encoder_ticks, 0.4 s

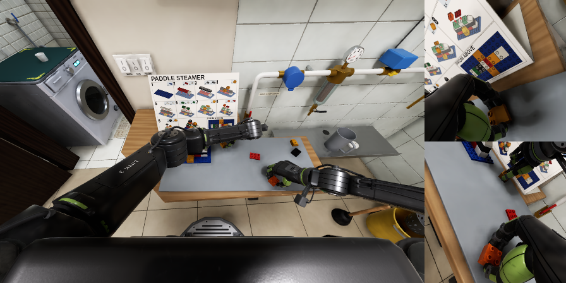R joints 67 85 -111 131 28 -27 41, 313 -265 31, 1 0 -100, 81 59 1, 26, tips 15 28 124, 23 68 125, 6 68 124, -10 40 63, -21 39 56. L joints 65 -15 -91 52 31 -98 92, 510 -66 27, -11 25 -96, -89 -45 -1, 25, tips 15 -26 124, 24 -67 125, 6 -67 125, -10 -40 63, -22 -40 56. Torso joints 429. Base. Head 0 54. Camera 95 -4 608, 59 0 -81, 0 -100 0
2811,3010,786,3540,2371,1735,2516,26,15,28,124,23,68,125,6,68,124,-10,40,63,-21,39,56,2786,1876,1010,2640,2402,935,3093,25,15,-26,124,24,-67,125,6,-67,125,-10,-40,63,-22,-40,56,429,0,0,2048,2048,2662

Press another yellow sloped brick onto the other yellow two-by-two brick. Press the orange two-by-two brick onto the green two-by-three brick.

2817,3017,788,3547,2386,1730,2504,11,18,57,112,22,50,120,5,53,119,-10,40,59,-21,40,53,2794,1889,1012,2672,2403,927,3084,11,19,-60,111,22,-49,120,5,-48,118,-10,-40,60,-21,-41,54,429,0,0,2048,2048,2662
